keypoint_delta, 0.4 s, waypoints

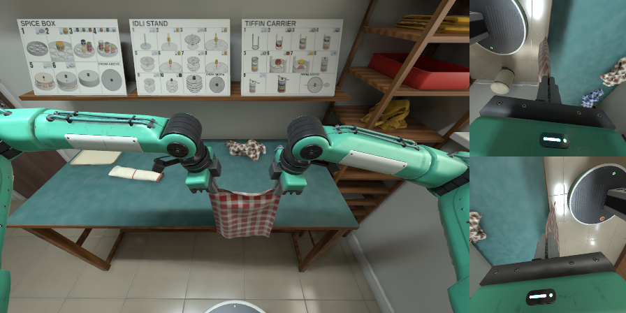R 127 407 298, -10 99 10, 4 11 -99, 3. L -62 398 299, 21 97 10, 4 -11 99, 3. Base. Head 0 42. Camera 1466, 0 67 74, 100 0 0

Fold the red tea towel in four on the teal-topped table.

R500517519500499505501500496 L499517519499502496500500505 B500500500
